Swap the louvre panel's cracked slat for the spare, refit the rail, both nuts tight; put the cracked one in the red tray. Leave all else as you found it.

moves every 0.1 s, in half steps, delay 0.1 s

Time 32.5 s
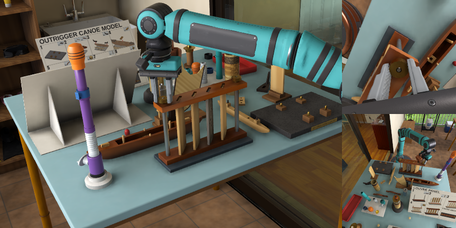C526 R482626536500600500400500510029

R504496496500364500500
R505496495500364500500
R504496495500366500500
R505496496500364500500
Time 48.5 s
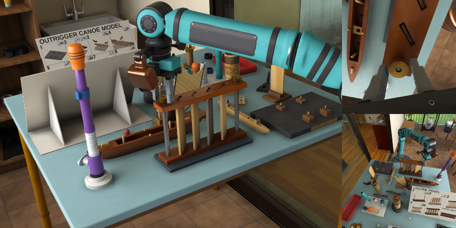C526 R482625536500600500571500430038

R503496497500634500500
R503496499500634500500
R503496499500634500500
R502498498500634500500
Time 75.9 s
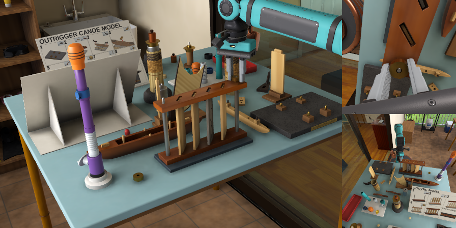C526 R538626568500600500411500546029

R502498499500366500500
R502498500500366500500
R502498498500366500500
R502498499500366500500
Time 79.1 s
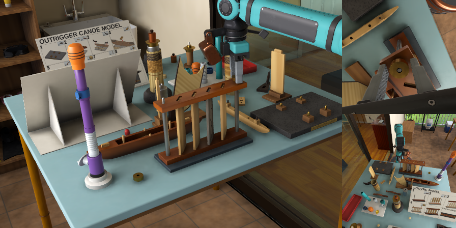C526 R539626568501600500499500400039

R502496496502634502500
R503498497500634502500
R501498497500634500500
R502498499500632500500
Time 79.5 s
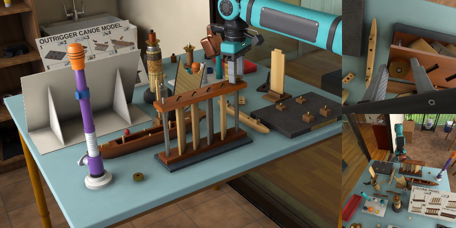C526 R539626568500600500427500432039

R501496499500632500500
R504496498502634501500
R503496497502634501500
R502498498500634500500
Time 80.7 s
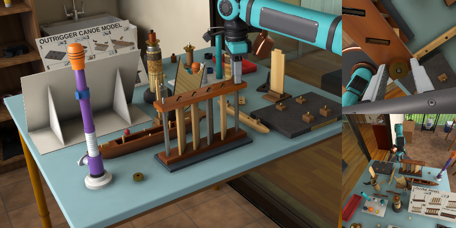C526 R538626568500600500502500600039

R504498498500574502461
R503498497501540502500
hold
R502496499500504500500
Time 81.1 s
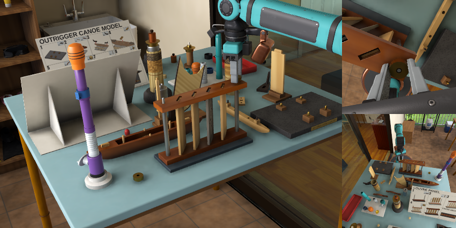C526 R538626568500600500543500590029

hold
hold
R502496499500454500500
R502496499500410500500
R502496499500376500500
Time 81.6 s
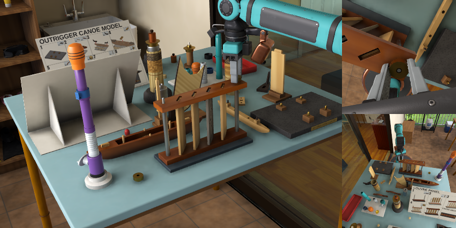C526 R538626568500600500531500595029

R502496500500368500500
R502496498500364500500
R502496498500364498500
R503496499501364498500
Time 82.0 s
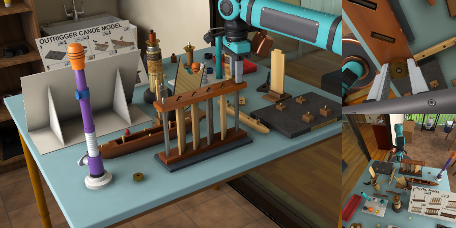C526 R538626568500600500464500593029

R503496499501366498500
R501496499500366500500
R502496499500366500500
R502496499500366500500
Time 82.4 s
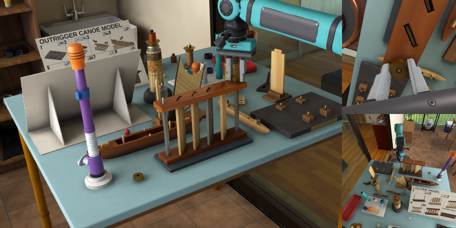C526 R539626568500600500407500537029

R502496500500366500500
R502496498500366500500
R502496499500366498500
R503496499501366498500
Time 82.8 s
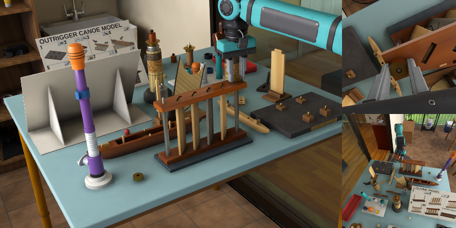C526 R539626568500600500409500458029

R503496500501366498500
R501496499500366500500
R502496499500366500500
R502496499500366500500
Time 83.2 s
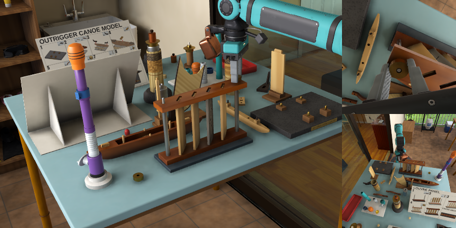C526 R539626568500600500478500402029

R502496498500366500500
R502496498500366500500
R502496499500366500500
R503496499500366500500
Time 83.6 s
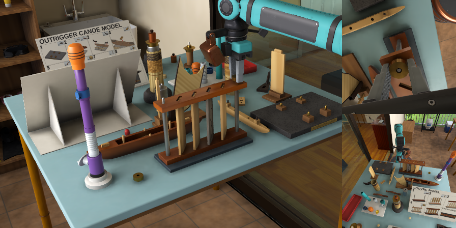C526 R539626568500600500556500417029

R501496498500366500500
R502496499500366500500
R502496499502366499500
R502496499502382499500
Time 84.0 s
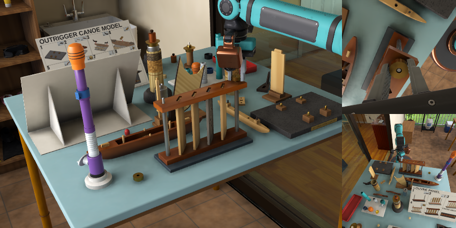C526 R539626568500600500599500484029

R502496498500408500510
R502496498500440500500
hold
R503498499502518501500
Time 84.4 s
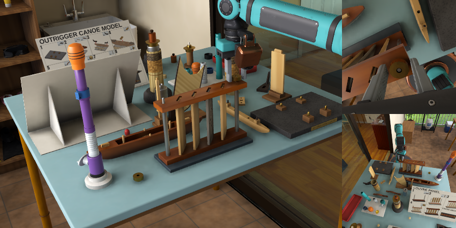C526 R538626568500600500593500536039

R503498499502570501500
R503498497500610500500
R503498497500628500500
R502498498500634500500
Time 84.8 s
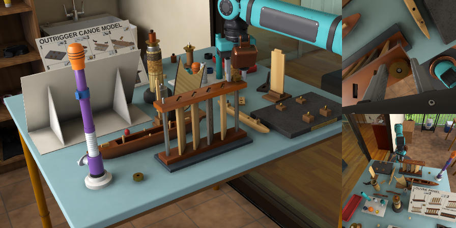C526 R538626568500600500600500505039

R502496500500634502500
R504496499501634502500
R503496498501634502500
R503498497500634500500
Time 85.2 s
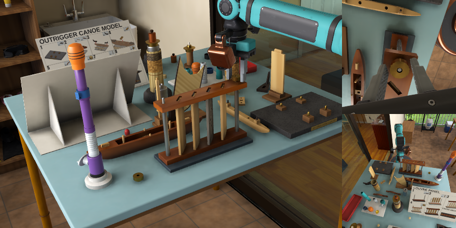C526 R539626568500600500565500424039

R501498498500634500500
R503498499500634500500
R502496498502634502500
R504496498502634502500
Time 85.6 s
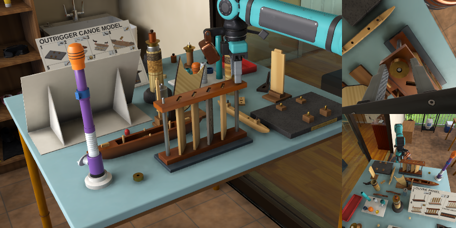C526 R538626568501600500499500400039

R503496497502634502500
R503498497500634500500
R502498499500634500500
R501498499500634500500
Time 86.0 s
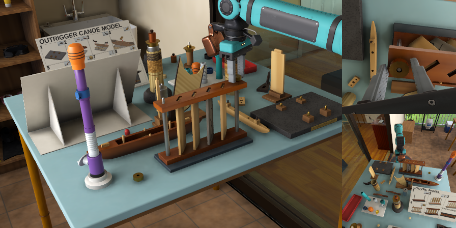C526 R539626568500600500420500440039

R503498499500632500500
R503498497502632501500
R502498498502634500500
R502496498500634500500
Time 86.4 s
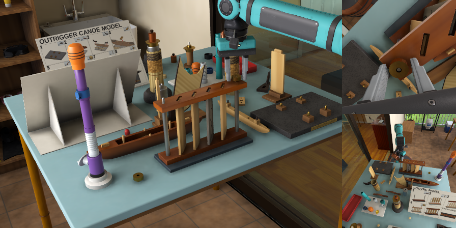C526 R539626568500600500401500516039

R501496498500634500500
R504498498500634500500
R503498498500634500500
R503498497500634500500
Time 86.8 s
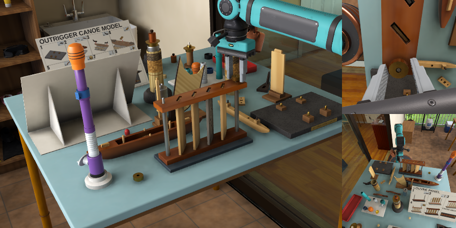C526 R539626568500600500444500583039

R501498498500634500500
R502498499500626500500
R502496498500602502500
R504496500500574502461
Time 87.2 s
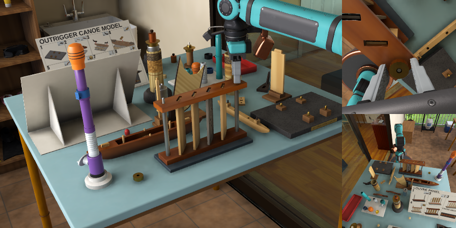C526 R538626568500600500520500598039

R504496499500540500500
R502498499500518500500
hold
hold
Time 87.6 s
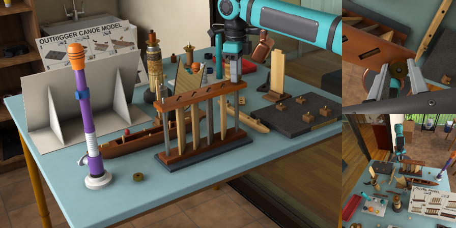C526 R538626568500600500543500590029

hold
R502498499500454500500
R502498499500408500500
R504498498500376500500
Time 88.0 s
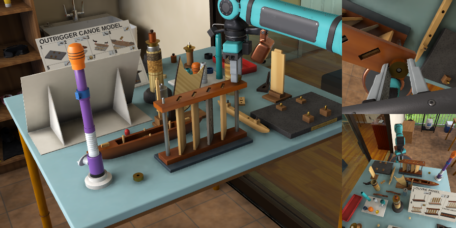C526 R538626568500600500539500592029

R502498500500368500500
R502498498500366500500
R502498498500366500500
R503498499500366500500
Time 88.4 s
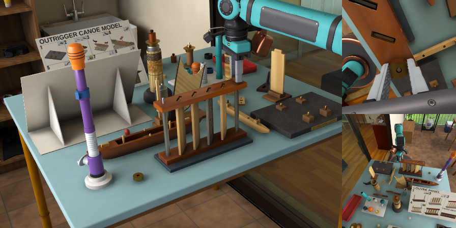C526 R538626568500600500454500589029

R503498499500366500500
R501498499501366499500
R502498499502366499500
R502498499500366500500
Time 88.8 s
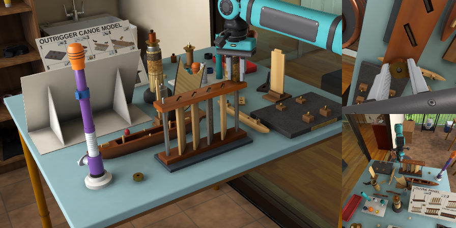C526 R539626568500600500404500528029

R502498500500366500500
R502498498500366500500
R502498499500366500500
R503498499500366500500
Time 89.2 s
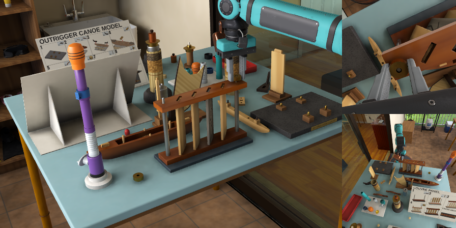C526 R539626568500600500409500458029

R503498500500366500500
R501498499501366499500
R502498499502366499500
R502498499500366500500
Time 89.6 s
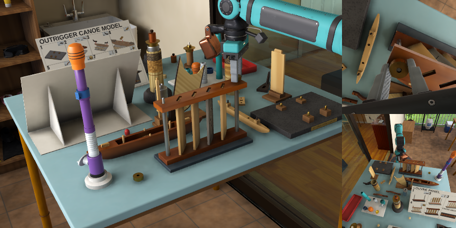C526 R539625568500600500468500405029

R502498498500366500500
R502498498500366500500
R502498499500366500500
R503498499500366500500
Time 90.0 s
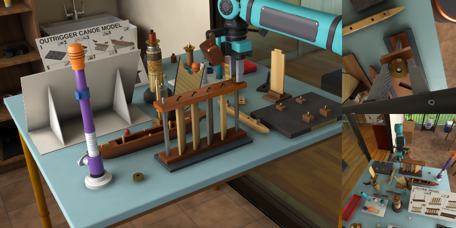C526 R539625568500600500547500412029

R501498498500366500500
R502498499500366500500
R502498499500366500500
R502498499500382500500
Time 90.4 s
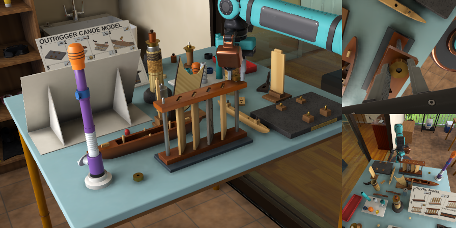C526 R539625568500600500596500474029

R502498498502406500510
R502498498502440500500
hold
R503496497500518500500
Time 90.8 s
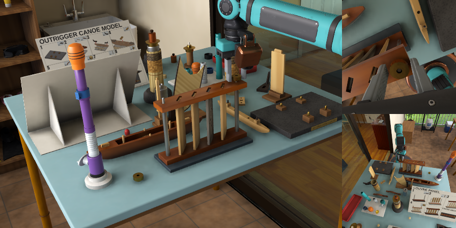C526 R538626568500600500594500534039

R503496499500570500500
R503496499500610500500
R502498499500628500500
R502498498500634502500
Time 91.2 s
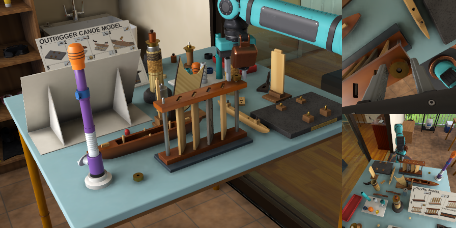C526 R538625568500600501600500505039

R504498497500634502500
R504496499501634502500
R503496498500634500500
R501498499500634500500
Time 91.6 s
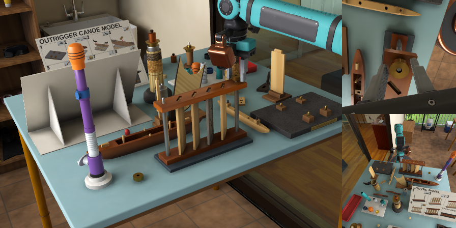C526 R539625568500600500565500424039

R501498498502634501500
R503498497501634503500
R503496496502634502500
R504496498500634502500
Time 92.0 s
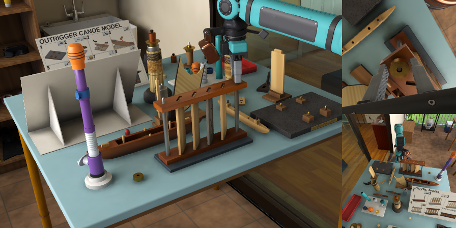C526 R538625568500600500499500400039

R502498498500634500500
R502498499500634500500
R503498498500634500500
R503496497501632501500
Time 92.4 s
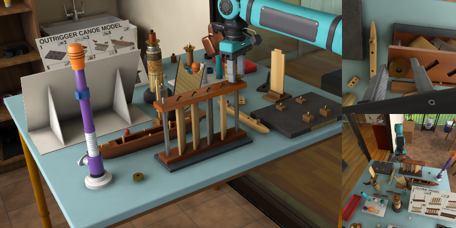C526 R538625568500600500427500432039

R504496498502632501500
R503496499500634500500
R502498498500634500500
R502498498500634500500
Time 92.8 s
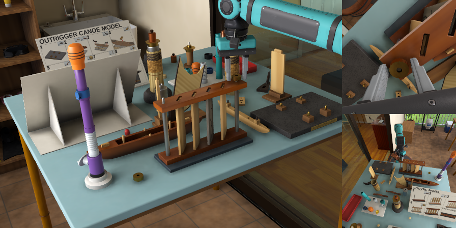C526 R539625568500600500401500517039

R501498498500634500500
R502498499500634500500
R502498499500634500500
R501498498500634500500
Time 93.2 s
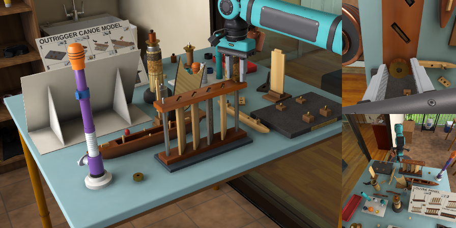C526 R538625568500600500436500577039

R504496497500634500500
R502496499500626500500
R504498498500602500500
R502498498500574500461
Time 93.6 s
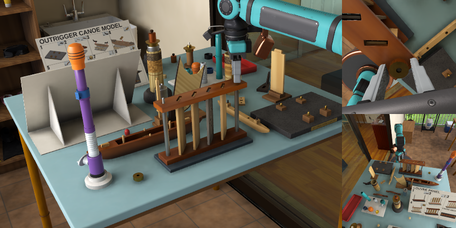C526 R538625568500600500511500599039

R503498497500540500500
hold
hold
hold
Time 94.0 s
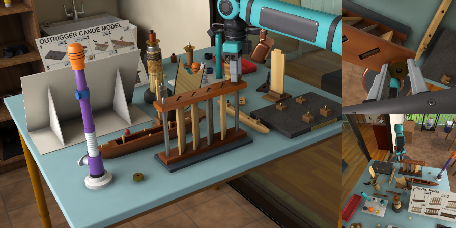C526 R538626568500600500543499590029

hold
R502496499500456500500
R502496499500410500500
R502496499500376500500
R502496500500368500500
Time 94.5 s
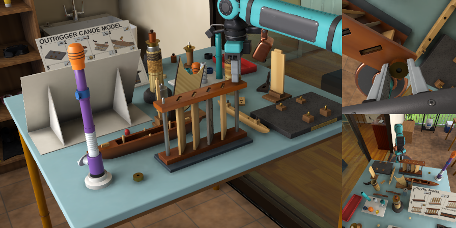C526 R538625568500600500513500599029

R502496498500366500500
R502496498500366500500
R503496499500366500500
R503496499500366500500
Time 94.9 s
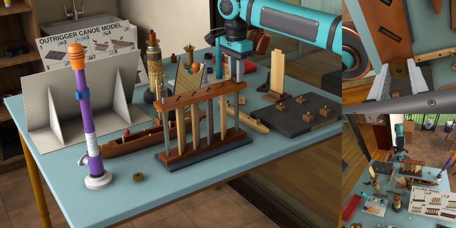C526 R538625568500600500445500583029

R501496499500366500500
R502496499500366500500
R502496499499366498500
R502496500500366498500
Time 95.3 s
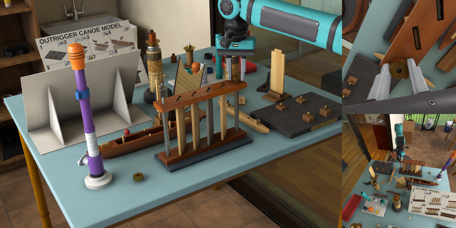C526 R539625568500600500400500507029

R502496498500368498500
R502496499502368500500
R503496499502366501500
R503496500500366500500
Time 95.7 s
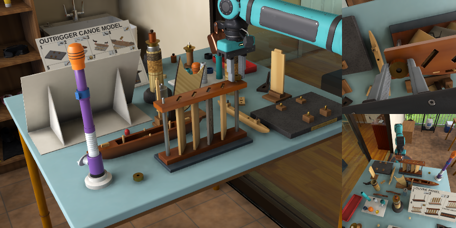C526 R539625568500600500419500441029

R501496499500366500500
R502496499500366500500
R502496499500366500500
R502496498500366500500
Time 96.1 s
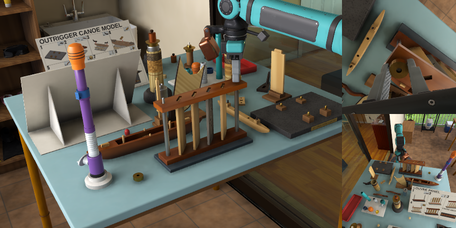C526 R539625568500600500498500400029

R502496498500366500500
R502496499500366500500
R503496499500366500500
R501496498500366500500
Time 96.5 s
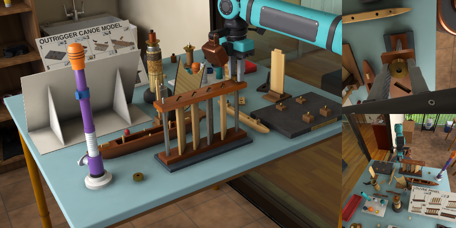C526 R539625568500600500572500430029

R502496499500366500500
R502496499500366500500
R501496498500382500500
R502496498500406500510
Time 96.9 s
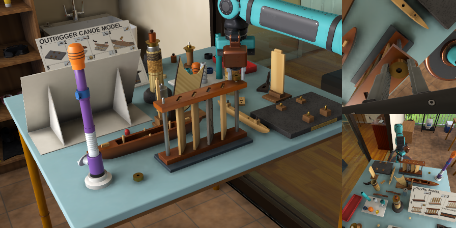C526 R539625568500600500600500504029

R502496498500440500500
hold
R503498499502518501500
R503498499502570501500
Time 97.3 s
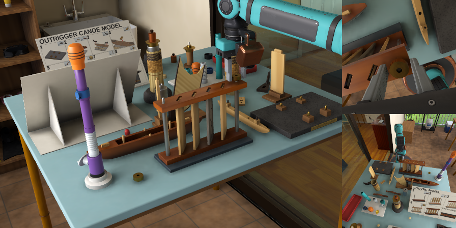C526 R538625568500600500593500537039

R503498497500610500500
R502498499500628500500
R502498498500634500500
R502496498500634502500
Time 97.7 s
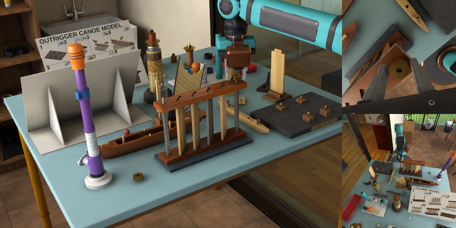C526 R538625568500600500597500475039

R504496499501634502500
R503496498501634502500
R504498499501634501500
R502498497500634500500
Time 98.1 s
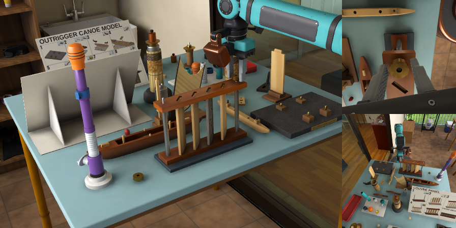C526 R538625568500600500548500412039

R503498497499634502500
R502498498500634502500
R502496498502634502500
R502496498502634500500
